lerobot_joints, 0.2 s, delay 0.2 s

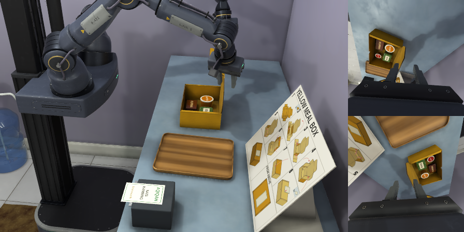R joints -12 52 -29 60 30 68 -88, 639 -165 1038, 12 41 -90, -94 33 3, 39. L joints 2 47 -1 62 6 63 -76, 637 177 1037, 14 -41 -90, 94 35 -1, 40. Torso joints 578. Base. Camera 578 -1299 1593, -9 84 -53, 99 12 2
{"right_j1.pos": -12.4, "right_j2.pos": 51.5, "right_j3.pos": -29.4, "right_j4.pos": 59.8, "right_j5.pos": 30.2, "right_j6.pos": 68.4, "right_j7.pos": -87.7, "right_grip.pos": 36, "left_j1.pos": 2.0, "left_j2.pos": 47.0, "left_j3.pos": -1.1, "left_j4.pos": 62.4, "left_j5.pos": 6.1, "left_j6.pos": 62.5, "left_j7.pos": -76.3, "left_grip.pos": 36, "t1.pos": 578.2, "forward.pos": 0.0, "left.pos": 0.0, "turn_left.pos": 0.0}

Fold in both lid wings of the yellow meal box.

{"right_j1.pos": -13.3, "right_j2.pos": 51.5, "right_j3.pos": -28.1, "right_j4.pos": 65.9, "right_j5.pos": 31.1, "right_j6.pos": 60.6, "right_j7.pos": -90.3, "right_grip.pos": 36, "left_j1.pos": 2.1, "left_j2.pos": 47.4, "left_j3.pos": -0.6, "left_j4.pos": 67.5, "left_j5.pos": 6.3, "left_j6.pos": 56.0, "left_j7.pos": -77.2, "left_grip.pos": 36, "t1.pos": 578.2, "forward.pos": -0.1, "left.pos": 0.0, "turn_left.pos": 0.0}
